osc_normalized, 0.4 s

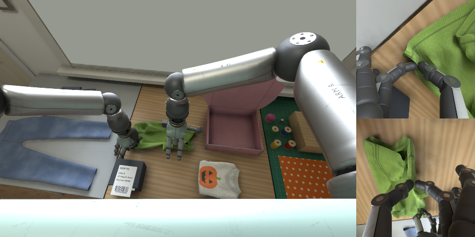R 423 5 109, -4 1 -100, -99 17 4, 0, tips 0 -12 144, 23 77 145, 0 5 143, -23 78 145. L 432 217 18, 0 0 -100, 65 -76 0, 0, tips 0 12 143, 23 -83 143, 0 -5 142, -23 -79 145. Base. Head 0 57. Camera 125 1 748, 54 0 -84, 0 -100 0

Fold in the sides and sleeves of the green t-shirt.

[0.009, 0.000, -0.001, 0.000, 0.000, 0.000, 1.00, 0.000, 0.000, 0.000, 0.000, 0.000, 0.000, 0.000, 0.000, 0.000, 0.000, 0.000, 0.000, 0.002, 0.000, 0.027, 0.006, 0.007, 0.014, 1.00, 0.000, 0.000, 0.000, 0.000, 0.031, 0.010, 0.000, 0.000, 0.000, 0.000, 0.000, 0.000, 0.000, 0.000, 0.000, 0.000, 0.000]
